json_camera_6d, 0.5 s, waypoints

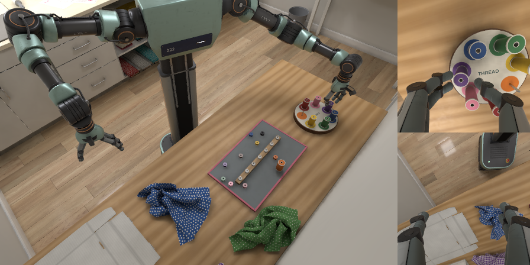R -366 72 947, 3 60 80, 93 -30 19, 126, tips 0 -75 146, 12 74 147, -12 74 147. L 683 -160 1302, 5 61 79, -89 39 -24, 38, tips 0 28 146, 12 -27 147, -12 -27 147. Base. Camera 1056, -3 -61 -80
{"right": {"position": [-0.366, 0.072, 0.947], "rotation": [-0.359, -0.737, 0.573, 0.933, -0.304, 0.193], "gripper": 0.126, "thumb": [0.000, -0.075, 0.146], "index": [0.012, 0.074, 0.147], "middle": [-0.012, 0.074, 0.147]}, "left": {"position": [0.683, -0.160, 1.302], "rotation": [0.454, 0.695, -0.557, -0.890, 0.386, -0.243], "gripper": 0.038, "thumb": [0.000, 0.028, 0.146], "index": [0.012, -0.027, 0.147], "middle": [-0.012, -0.027, 0.147]}, "base": [0.000, 0.000, 0.000]}

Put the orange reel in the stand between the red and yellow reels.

{"right": {"position": [-0.366, 0.072, 0.947], "rotation": [-0.359, -0.737, 0.572, 0.933, -0.305, 0.192], "gripper": 0.126, "thumb": [0.000, -0.075, 0.146], "index": [0.012, 0.074, 0.147], "middle": [-0.012, 0.074, 0.147]}, "left": {"position": [0.547, -0.047, 1.211], "rotation": [0.454, 0.696, -0.557, -0.890, 0.385, -0.245], "gripper": 0.038, "thumb": [0.000, 0.028, 0.146], "index": [0.012, -0.027, 0.147], "middle": [-0.012, -0.027, 0.147]}, "base": [0.000, 0.000, 0.000]}
